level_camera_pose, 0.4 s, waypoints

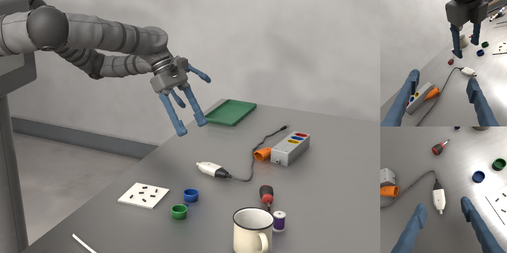R 1 550 1355, 43 83 -35, -66 3 -75, 68. L 7 517 1560, 44 15 -88, -71 66 -24, 93. Camera 689, 0 38 93, 100 1 0
R500637589543583465434503425068 L502629640544515412429566476093

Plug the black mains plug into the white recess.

L522636628555541427417537458093
